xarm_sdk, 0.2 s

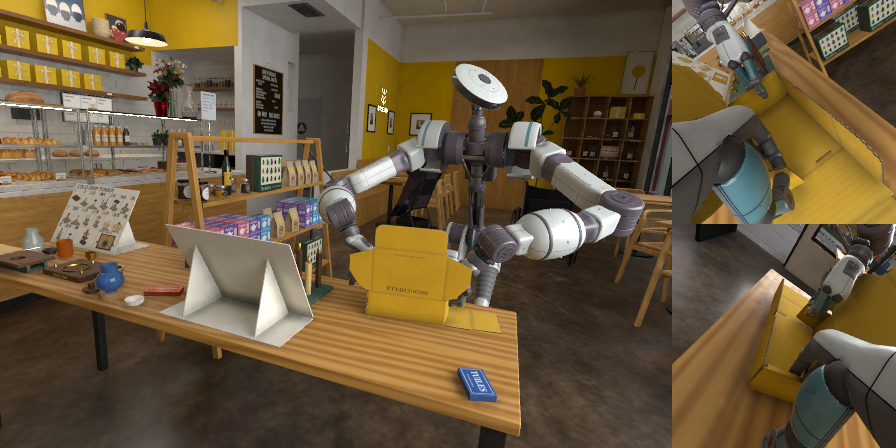R 739 -170 61, 4 -8 -100, -5 99 -9, 47, tips 22 12 153, 21 104 155, 9 54 92. L 715 103 44, -1 0 -100, -16 99 0, 0, tips 25 -48 133, 28 -67 135, 9 -56 78. Base. Camera 1881 376 530, -84 -49 -21, -51 86 4
right.set_servo_cartesian([739.4, -169.9, 61.0, -175.0, 2.0, -176.7])
right.set_gripper_position(334)
right.move_thumb(21.5, 11.8, 153.5)
right.move_index(21.2, 104.0, 154.6)
right.move_middle(8.7, 53.8, 92.4)
left.set_servo_cartesian([715.1, 102.7, 43.8, 179.9, -0.7, -170.6])
left.set_gripper_position(0)
left.move_thumb(24.6, -48.3, 133.2)
left.move_index(27.6, -66.9, 134.5)
left.move_middle(8.6, -55.8, 78.4)
base.move(0.0, 0.0, 0.0)

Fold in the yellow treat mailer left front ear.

right.set_servo_cartesian([738.3, -173.1, 37.1, -171.8, -0.3, -177.2])
right.set_gripper_position(339)
right.move_thumb(21.4, 11.1, 153.5)
right.move_index(21.3, 102.9, 155.3)
right.move_middle(8.6, 56.7, 97.3)
left.set_servo_cartesian([723.7, 90.2, 45.9, 179.5, 2.9, -168.6])
left.move_thumb(24.6, -47.3, 133.2)
left.move_index(28.6, -66.9, 134.5)
left.move_middle(8.5, -55.5, 79.7)
